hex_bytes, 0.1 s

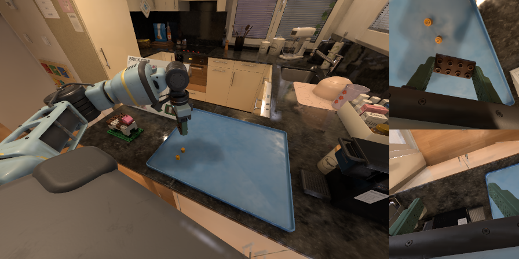R 353 217 -41, 0 100 0, -87 0 50, 110. L -53 358 401, 0 100 1, -37 0 93, 63. Base. Head 30 43. Camera 1385, 0 68 73, 100 0 0

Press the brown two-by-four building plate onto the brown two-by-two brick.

8008008008008008000009318C37C67FE80A907864800800800800800
